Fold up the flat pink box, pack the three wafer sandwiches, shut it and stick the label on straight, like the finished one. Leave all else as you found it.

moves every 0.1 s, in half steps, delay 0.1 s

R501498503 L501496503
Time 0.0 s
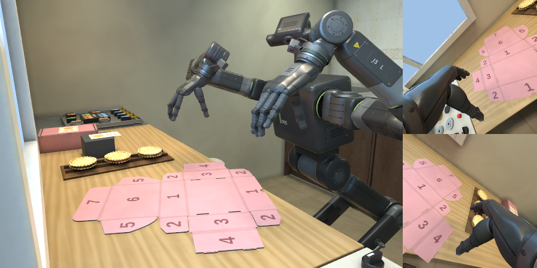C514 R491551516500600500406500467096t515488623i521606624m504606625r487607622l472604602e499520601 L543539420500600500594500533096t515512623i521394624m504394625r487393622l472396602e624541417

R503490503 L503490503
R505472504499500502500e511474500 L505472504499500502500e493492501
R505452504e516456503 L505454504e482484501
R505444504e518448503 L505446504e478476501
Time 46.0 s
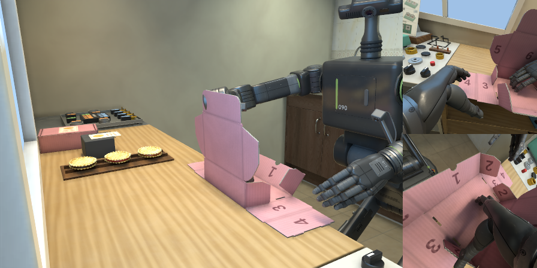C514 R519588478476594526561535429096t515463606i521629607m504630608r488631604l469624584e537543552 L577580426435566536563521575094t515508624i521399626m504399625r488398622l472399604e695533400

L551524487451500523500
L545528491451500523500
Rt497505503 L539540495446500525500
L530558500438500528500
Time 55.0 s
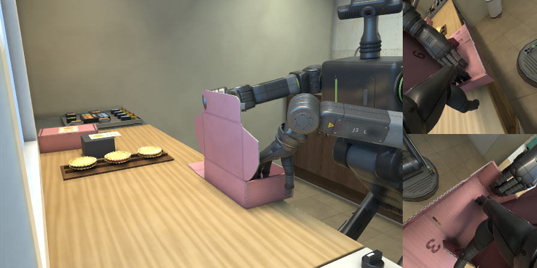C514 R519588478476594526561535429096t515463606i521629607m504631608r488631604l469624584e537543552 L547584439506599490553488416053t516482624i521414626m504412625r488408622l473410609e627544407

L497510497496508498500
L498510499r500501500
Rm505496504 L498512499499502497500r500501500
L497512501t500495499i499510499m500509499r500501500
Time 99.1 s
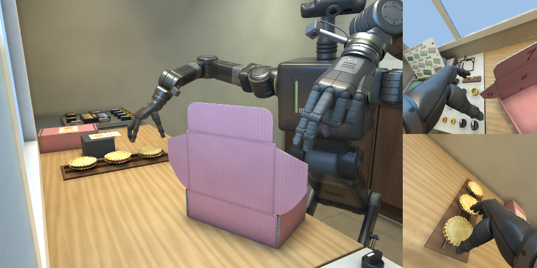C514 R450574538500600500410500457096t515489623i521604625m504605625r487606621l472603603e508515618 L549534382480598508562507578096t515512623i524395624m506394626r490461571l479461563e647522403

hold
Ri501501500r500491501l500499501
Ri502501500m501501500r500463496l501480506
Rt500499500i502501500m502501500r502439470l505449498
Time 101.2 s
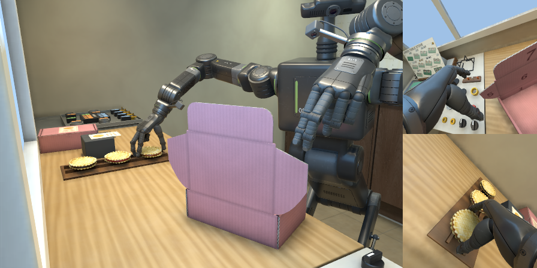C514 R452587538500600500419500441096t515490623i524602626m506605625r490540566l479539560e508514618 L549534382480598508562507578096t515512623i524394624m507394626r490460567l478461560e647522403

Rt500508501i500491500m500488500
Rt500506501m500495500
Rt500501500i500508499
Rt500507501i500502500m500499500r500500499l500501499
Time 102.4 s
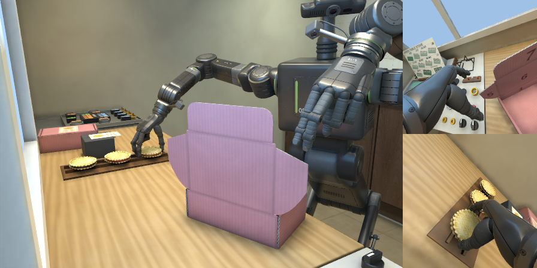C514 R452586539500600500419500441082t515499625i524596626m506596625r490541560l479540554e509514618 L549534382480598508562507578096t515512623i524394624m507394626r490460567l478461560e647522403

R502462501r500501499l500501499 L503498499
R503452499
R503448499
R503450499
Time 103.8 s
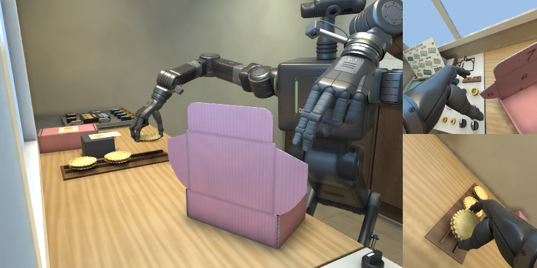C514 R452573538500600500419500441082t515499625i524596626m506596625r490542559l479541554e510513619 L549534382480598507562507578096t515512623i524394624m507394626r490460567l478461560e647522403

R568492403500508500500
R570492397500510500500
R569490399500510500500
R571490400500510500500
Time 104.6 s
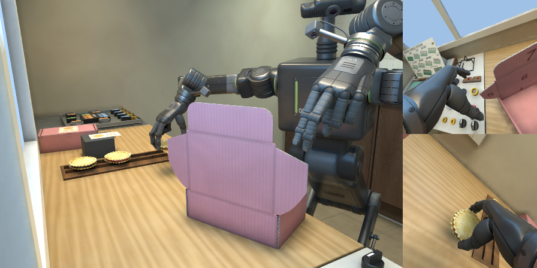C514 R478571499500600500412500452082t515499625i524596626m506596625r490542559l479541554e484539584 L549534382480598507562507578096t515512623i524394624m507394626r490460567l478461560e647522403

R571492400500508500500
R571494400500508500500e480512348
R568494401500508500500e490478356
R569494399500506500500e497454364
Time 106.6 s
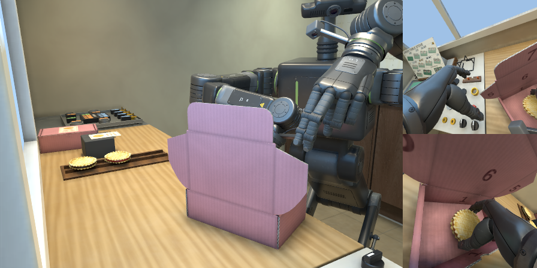C514 R526588424500600500405500469082t515499625i524596626m506596625r490542559l479541554e505529495 L550534382480598508562507578096t515512623i524394624m507394626r490460567l478461560e647522403

R497516501t500501500m500499500
R499504502t500499500i500501500m500501500
Rt500499500i500502500
Rt500498500i500503500m500502500
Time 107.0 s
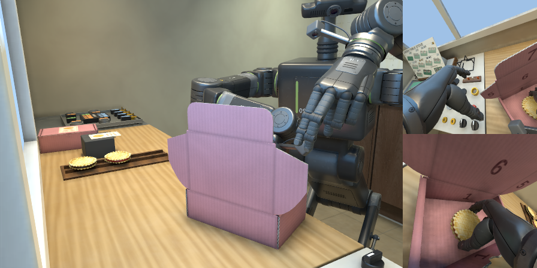C514 R526591424500600500405500469084t515498624i524597626m506597625r490542559l479541554e505530495 L550534382480598508562507578096t515512623i524394624m507394626r490460567l478461560e647522403

Rt500498500i500503500m500503500
Rt500494500i500505500m500506500r500500501l500500501
Rt500493499i500505499m500507500r500500502l500498503
hold
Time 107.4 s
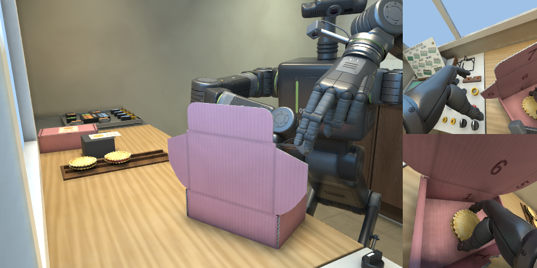C514 R526591424500600500405500469094t515493624i524602625m506601625r490542560l478541554e505530495 L550535382480598508562507578096t515512623i524394624m507394626r490460567l478461560e647522403

Rm500502500r500500502l500499504
Rr500500502l501499502
Rl501500502
Rr500500502l500500502
hold
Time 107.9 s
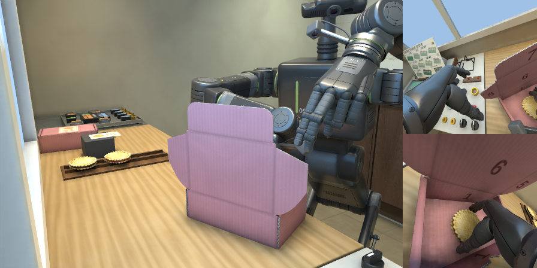C514 R526591424500600500405500469096t515489623i524604625m506605625r490541564l478539559e505530495 L550535382480598508562507578096t515512623i524394624m507394626r490460567l478461560e647522403

Rr500500502l500500501
Rr500499501
Rr500499501
hold
hold
Rr500500501
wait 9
R498498504
R498498506
hold
R498498504
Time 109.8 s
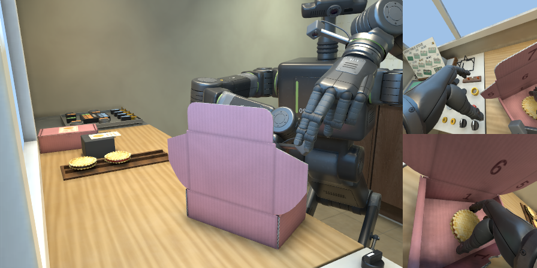C514 R526591424500600500405500469096t515489623i524604625m506605625r490540566l479539560e504530496 L550535382480598508562507578096t515512623i524394624m507394626r490460567l478461560e647522403

hold
hold
Rt501499500i500502500m500502500
hold
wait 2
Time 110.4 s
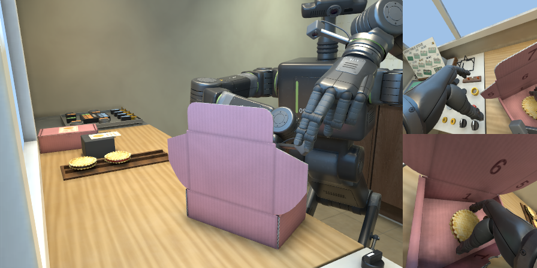C514 R526591424500600500405500469096t515488623i524605625m506606626r490540566l479539560e504530496 L550535382480598508562507578096t515512623i524394624m507394626r490460567l478461560e647522403

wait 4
R500470504t500501500i500501500m500498500
R501442507
R502414510e496450505
R501408513e494448508
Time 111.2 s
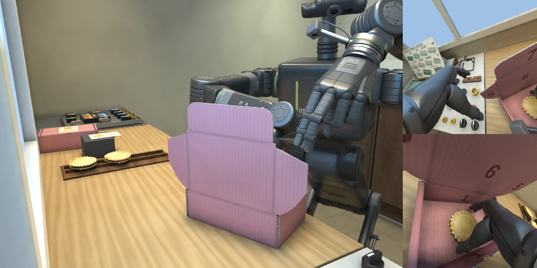C514 R526584424500600500405500469096t516489623i524605625m506605625r490540566l479539560e504526496 L550535382480598508562507578096t515512623i524394624m507394626r490460567l478461560e647522403

R487416525e486452518
R470438539
R446468560500498500500
R427488573500496500500
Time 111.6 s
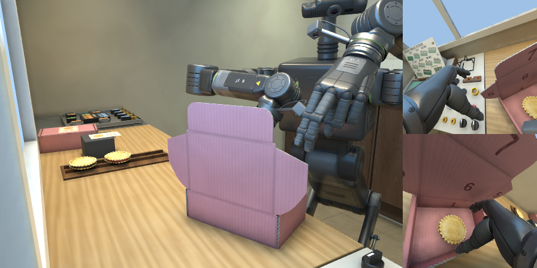C514 R523569430500600500405500469096t515489623i524605625m506605625r490540566l479539560e498518503 L550535382480598508562507578096t515512623i524394624m507394626r490460567l478461560e647522403

R417502582500496500500e433502595
R417504582501496498500e444498596
R417502582503496499500
R418502580502496501500
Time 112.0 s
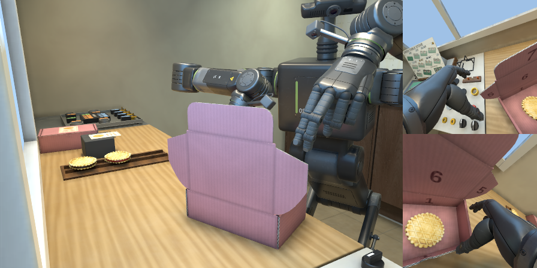C514 R506570445500600500406500466096t515489623i524605625m506605625r490540566l479539560e486518523 L549534382480598508562507578096t515512623i524394624m507394626r490460567l478461560e647522403

R418502580500496500500
R417502582500496500500
R419502583e479504611
R418502580500496500500e487502612
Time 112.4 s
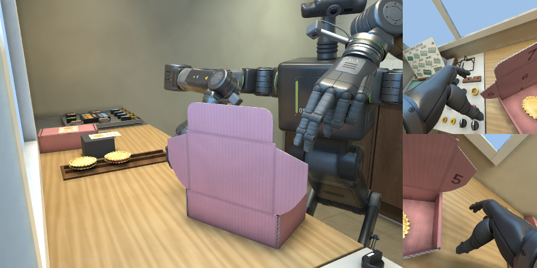C514 R490570461500600500407500464096t515489623i524605625m506605625r490540566l479539560e479520545 L549535382480598508562507578096t515512623i524394624m507394626r490460567l478461560e647522403

R418502580
R418500580500496500500
R420502581
R420502581499496502500
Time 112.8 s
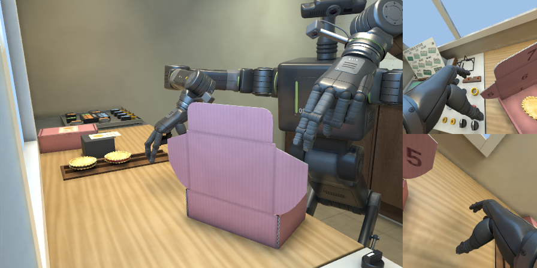C514 R473571477500600500408500461096t515489623i524605625m506605625r490540566l479539560e479522567 L549534382480598508562507578096t515512623i524394624m507394626r490460567l478461560e647522403

R420502581499496502500
R418502580
R418500580500496500500e525504574
R420500579
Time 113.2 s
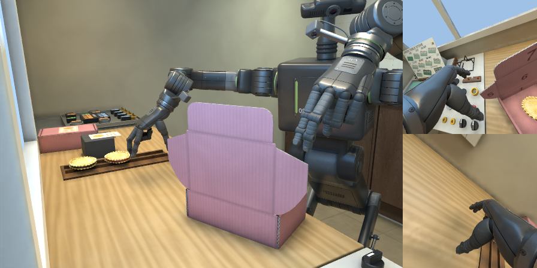C514 R457572493500600500409500459096t515489623i524605625m506605625r490540566l479539560e483525584 L549534382480598508562507578096t515512623i524394624m507394626r490460567l478461560e647522403

R420500579500496500500
R420504579
R420502579501496503500
R420500579501496503500
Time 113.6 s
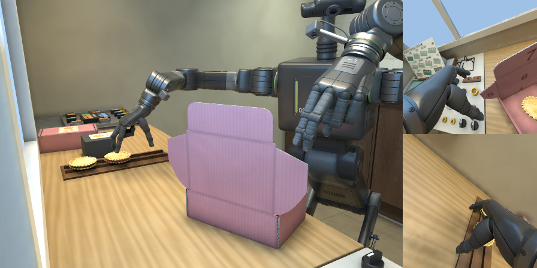C514 R440573508501600500410500457096t515489623i524605625m506605625r490540566l479539560e488526595 L549534382480598508562507578096t515512623i524394624m507394626r490460567l478461560e647522403

R427500575500496500500
R432500567500498500500
R454498546
R476498525
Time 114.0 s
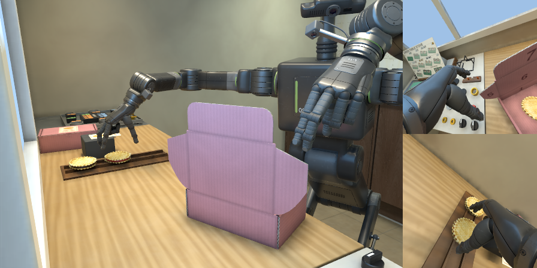C514 R425574523500600500411500455096t515489623i524605625m506605625r490540566l479539560e491527600 L549534382480598508562507578096t515512623i524394624m507394626r490460567l478461560e647522403

R494496508
R501496503
hold
hold
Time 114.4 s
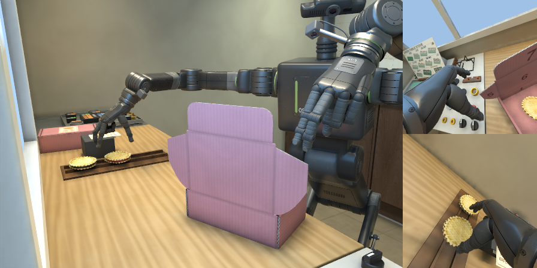C514 R423573525500600500411500455096t515489623i524605625m506605625r490540566l479539560e491527600 L549534382480598508562507578096t515512623i524394624m507394626r490460567l478461560e647522403

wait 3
R506496496
hold
R505496498
hold
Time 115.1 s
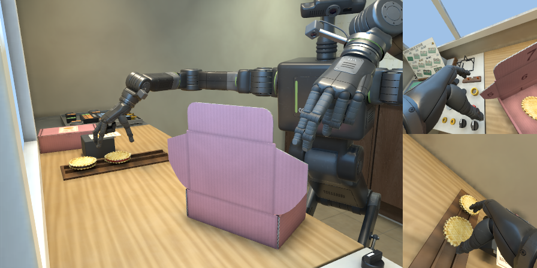C514 R424573524500600500411500455096t515489623i524605625m506605625r490540566l479539560e491527600 L549534382480598508562507578096t515512623i524394624m507394626r490460567l478461560e647522403

hold
R509528504500492500500
R513554506500486500500
R512558507500488500500
R506536502
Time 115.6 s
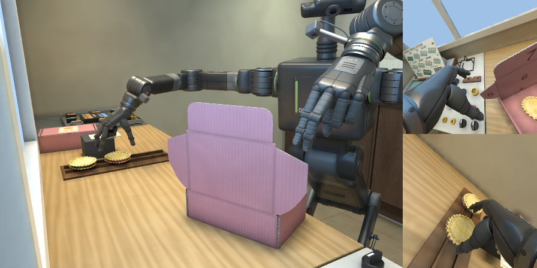C514 R425581525500600501414500450096t515489623i524605625m506605625r490540566l479539560e492528601 L549534382480598508562507578096t515512623i524394624m507394626r490460567l478461560e647522403

R504524502499498502500
R504520500
R504512500
hold
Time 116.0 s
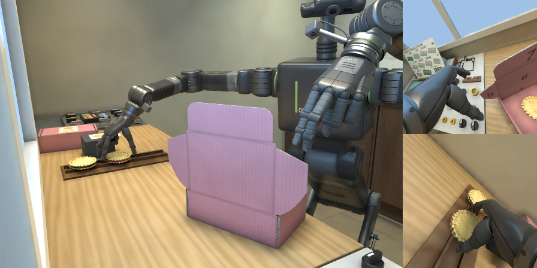C514 R426586525500600500414500448096t515489623i524605625m506605625r490540566l479539560e492528601 L549534382480598508562507578096t515512623i524394624m507394626r490460567l478461560e647522403

hold
R502496501500500500500t500507501i500495501m500498500
Rt500509501i500490501m500492500
Rt499508501i500487501m500489500
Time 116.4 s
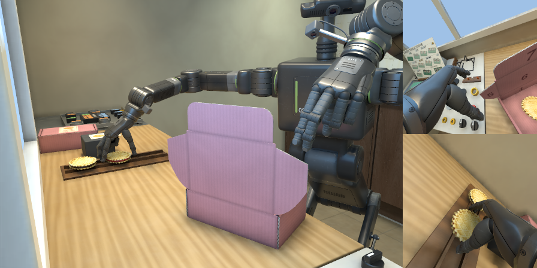C514 R425587525500600500414500448095t516493624i524601625m506603625r490540566l479539560e492528601 L549534382480598508562507578096t515512623i524394624m507394626r490460567l478461560e647522403

Rt499506500i500496500m500489500
Rt500501500i500502500m500495500
Rt500503501i500501500m500501500
Rt500508501i500497500m500498500r500500498l500500498
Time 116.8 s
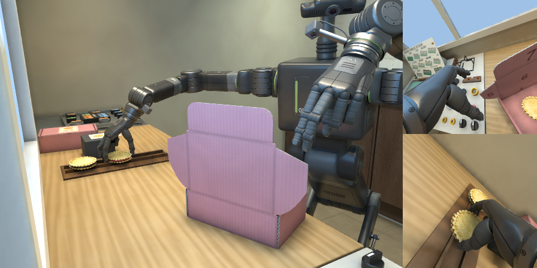C514 R425587525500600500414500448084t515497624i524596626m506594625r490540566l479539560e492528601 L549534382480598508562507578096t515512623i524394624m507394626r490460567l478461560e647522403

Rr500500497l501500497
Rt500506501m500496500
Rr500500497l501500497
Rr500500497
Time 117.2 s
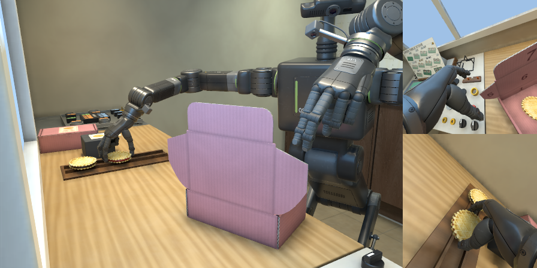C514 R425587525500600500414500448082t515499625i524595625m506595625r491540563l479539557e492528601 L549534382480598508562507578096t515512623i524394624m507394626r490460567l478461560e647522403

hold
R502494501r499501498l500501499
R502482501
R503468499
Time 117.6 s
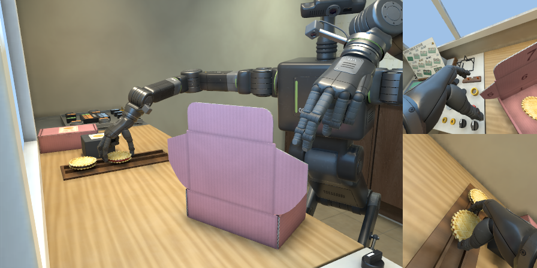C514 R425586525500600500414500448082t515499625i524595625m506595625r490541560l479540555e492528601 L549534382480598508562507578096t515512623i524394624m507394626r490460567l478461560e647522403

R503454499r500501499l500501499
R504450500
R502448501
R502454501
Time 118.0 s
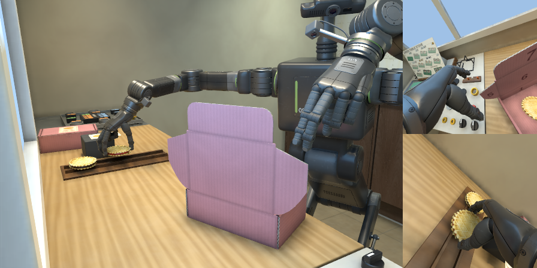C514 R425578525500600500414500448082t515498625i524595625m506595625r490542560l478541554e492528602 L549534382480598508562507578096t515512623i524394624m507394626r490460567l478461560e647522403

R502466501
R504482500
hold
R503494499
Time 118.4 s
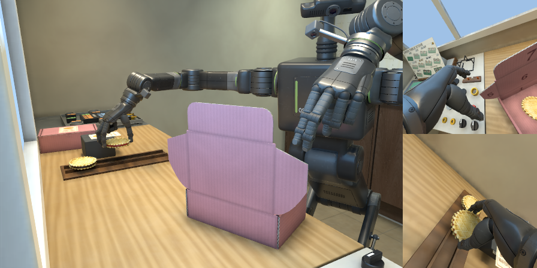C514 R425573525500600500414500448082t515498625i524595625m506595625r490542559l478541554e492527602 L549534382480598508562507578096t515512623i524394624m507394626r490460567l478461560e647522403

hold
hold
hold
R536496467500502500500
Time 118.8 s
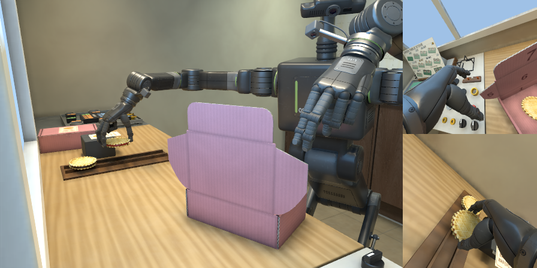C514 R425573525500600500414500448082t515498625i524595625m506595625r490542559l478541554e492527602 L549534382480598508562507578096t515512623i524394624m507394626r490460567l478461560e647522403

R569494436500504500500
R592492413500506500500
R591492415500506500500e478490465 Le498500499
R589492414500506500500
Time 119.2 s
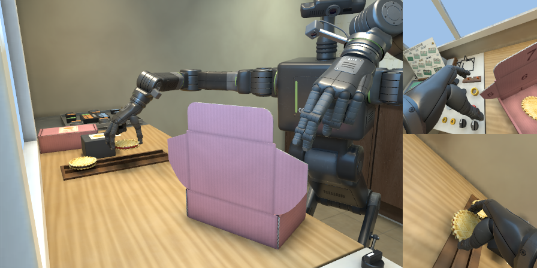C514 R440572510500600500413500451082t515499625i524595625m506595625r490542559l478541554e489527597 L549534382480598508562507578096t515512623i524394624m507394626r490460567l478461560e647522403

R588492416500506500500
R589494419
R590494417500504500500
R588492416500506500500e470484418
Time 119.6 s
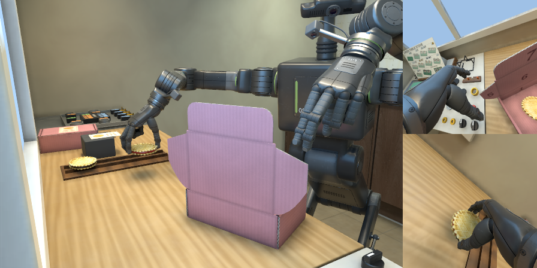C514 R457571494500600500411500454082t515498625i524595625m506595625r490542559l478541554e483525585 L549534382480598508562507578096t515512623i524394624m507394626r490460567l478461560e647522403

R588494416500506500500e473482406
R589492414500506500500e477482397
R587494418501506498500e484484391
R588492416
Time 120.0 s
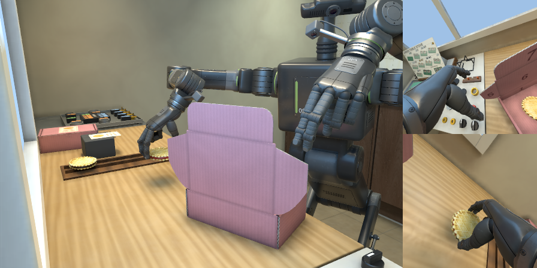C514 R475571477500600500409500458082t515498625i524595625m506595625r490542559l478541554e479521565 L549534382480598508562507578096t515512623i524394624m507394626r490460567l478461560e647522403

R588492416500504500500
R587492418500506500500
R587494418500506500500e515492378
R587494418498506499500e525490380
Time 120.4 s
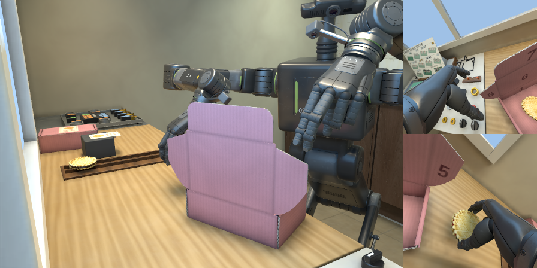C514 R492570460500600501408500462082t515499625i524595625m506595625r490542559l478541554e480520541 L549534382480598508562507578096t515512623i524394624m507394626r490460567l478461560e647522403

R587494418500506500500e537486379
R587492418500506500500
R588494416500504500500
R587494418498504499500
